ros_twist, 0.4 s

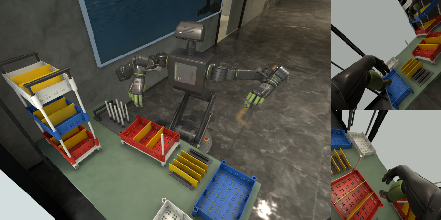R 513 -72 394, 2 -1 -100, 95 32 2, 25, tips 15 27 124, 24 66 125, 6 67 125, -10 41 66, -22 39 59. L 283 453 402, 35 -17 -92, -83 40 -39, 16, tips 15 -31 124, 24 -62 125, 6 -62 125, -10 -40 66, -21 -39 59. Base. Camera 1128 451 1002, -66 -39 -64, -50 87 -2

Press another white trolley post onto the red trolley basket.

right_twist: {linear: {x: -0.085, y: -0.265, z: 0.026}, angular: {x: 0.02, y: 0.00, z: -0.08}}
right_gripper: {position: 0.025}
right_thumb: {thumb_x: 0.000, thumb_y: 0.000, thumb_z: 0.000}
right_index: {index_x: 0.000, index_y: 0.000, index_z: 0.000}
right_middle: {middle_x: 0.000, middle_y: 0.000, middle_z: 0.000}
right_ring: {ring_x: 0.000, ring_y: 0.000, ring_z: 0.000}
right_little: {little_x: 0.000, little_y: 0.000, little_z: 0.000}
left_twist: {linear: {x: -0.001, y: -0.001, z: 0.001}, angular: {x: 0.00, y: 0.00, z: 0.00}}
left_gripper: {position: 0.017}
left_thumb: {thumb_x: 0.000, thumb_y: 0.000, thumb_z: 0.000}
left_index: {index_x: 0.000, index_y: 0.000, index_z: 0.000}
left_middle: {middle_x: 0.000, middle_y: 0.000, middle_z: 0.000}
left_ring: {ring_x: 0.000, ring_y: 0.000, ring_z: 0.000}
left_little: {little_x: 0.000, little_y: 0.000, little_z: 0.000}
cmd_vel: {linear: {x: 0.000, y: 0.000}, angular: {z: 0.000}}
